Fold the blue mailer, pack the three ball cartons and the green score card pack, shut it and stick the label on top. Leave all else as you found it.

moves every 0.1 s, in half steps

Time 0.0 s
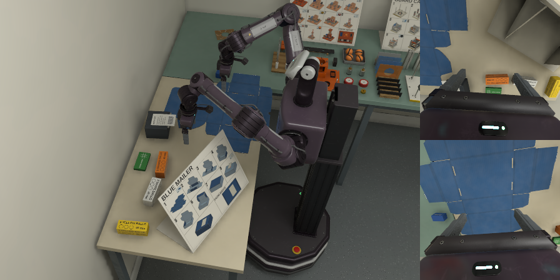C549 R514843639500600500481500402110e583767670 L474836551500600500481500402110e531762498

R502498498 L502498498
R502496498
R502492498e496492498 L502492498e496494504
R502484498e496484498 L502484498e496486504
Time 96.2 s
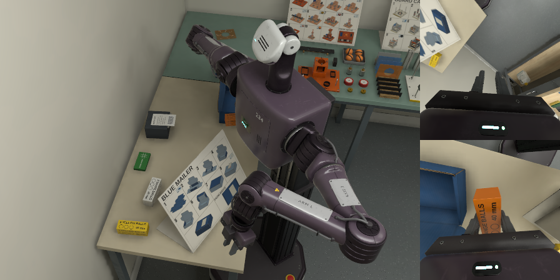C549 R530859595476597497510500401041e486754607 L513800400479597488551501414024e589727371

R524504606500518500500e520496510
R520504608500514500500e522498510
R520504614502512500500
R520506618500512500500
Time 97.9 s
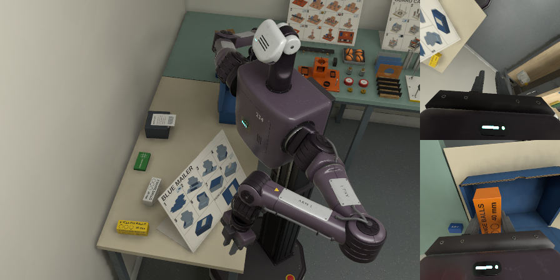C549 R538863661476597503485500401041e510763611 L513801400479597488551500414024e589727371

hold
hold
hold
R486516500500498500500
R472536502
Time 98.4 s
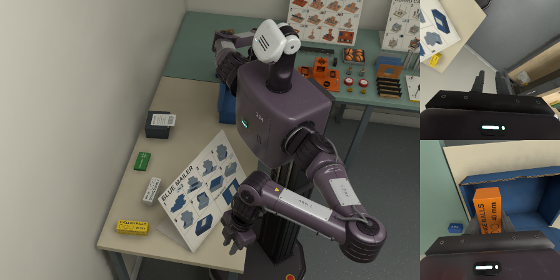C549 R536865661476597503486500401041e510764611 L513801400479597488551501414024e589727371

R474558502500498500500
R484574502
R494574500
R500560500
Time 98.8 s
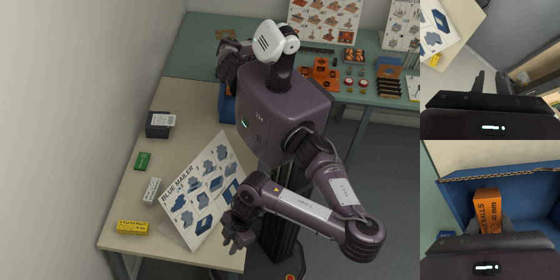C549 R531880661476597502487499401041e517771608 L512801400479597488551500414024e589727371

R502540500
R502522500502500500513
R502510500
hold
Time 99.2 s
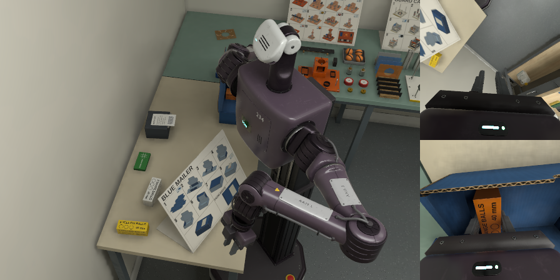C549 R532886662476597503487500401041e523775606 L513801400479597488551501414024e589727371

hold
hold
hold
hold
hold
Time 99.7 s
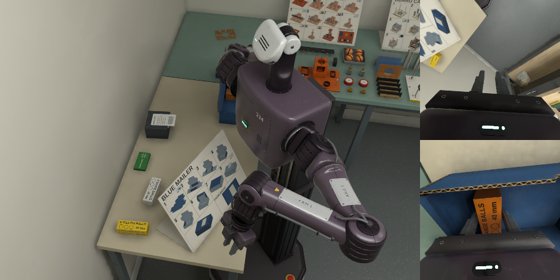C549 R532886662476597503487500401054e523775606 L513801400479597488551500414024e589727371

R502468500
R502434500
R500404500
R500394496498498500514
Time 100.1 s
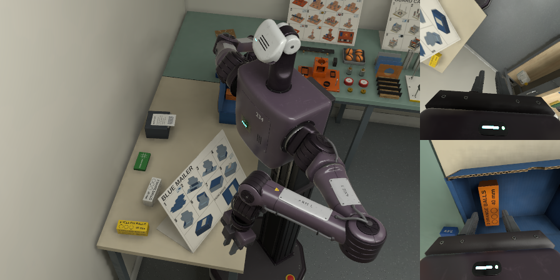C549 R532870662476597504487500401054e512766610 L513801400479597488551500414024e589727371

R500422484e450462508
R504460466500498500500
R504482432500496500500
R504486400
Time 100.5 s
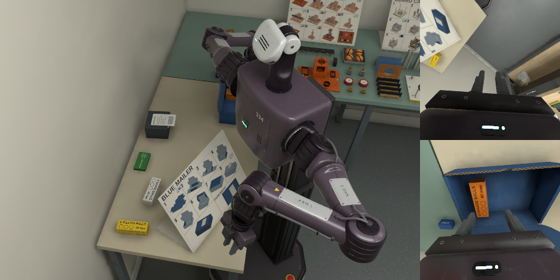C549 R532862651476597503489501401068e500759611 L513801400479597488551500414024e589727371

R503488370498496502500
R503490350498496502500
R499494340498496500500
R497496340498496500500
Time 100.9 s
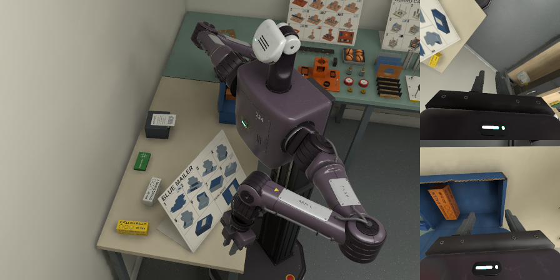C549 R532860618476597502492500400068e490752609 L513801400479597488551500414024e589727371

R495496350498496500500
R489498366500494500500
R476500388498484500500
R460500410498474500500
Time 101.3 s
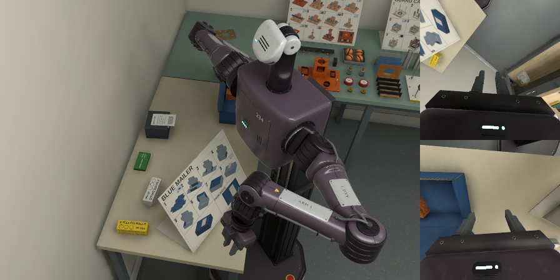C549 R528859590476597500501500400068e487751608 L513801399479597488551501414024e589727371

R430500428498468500500
R404500438498464500500
R384500446500462500500
R374500451500464500500
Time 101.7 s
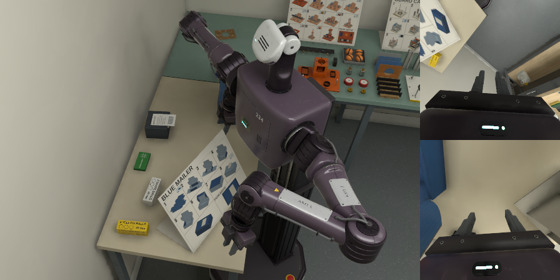C549 R505859577477597494528500404068e479738605 L512801399479597488551500414024e589727371

R372498453498464500500
R374498451498464500500e496428486
R388498442500464500500
R402498434500464500500
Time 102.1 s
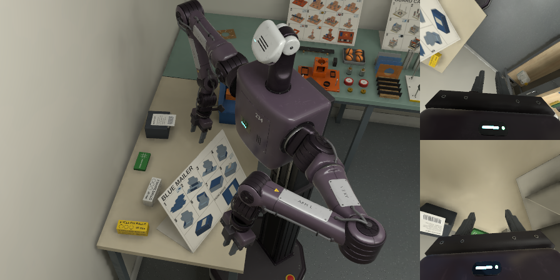C549 R478859564479597487554500416068e477723602 L513801399479597488551500414024e589727371

R414500428500464498500
R420502420500466498500
R422504416502466500500
R424506412502464500500
